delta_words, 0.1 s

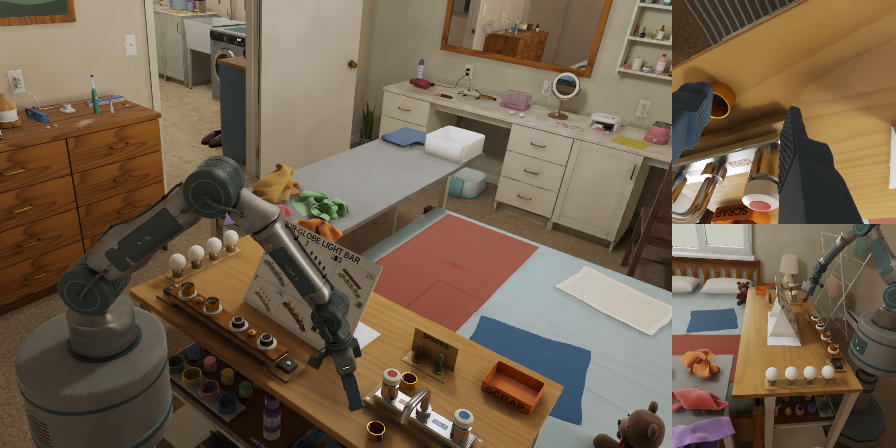R 107 977 1005, 26 96 6, -21 -1 98, 62. Base. Camera 1863, 3 46 89, 100 -7 0

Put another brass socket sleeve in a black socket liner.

R right 45 down 8 near 32 cw 13 tipright 1 B500500500
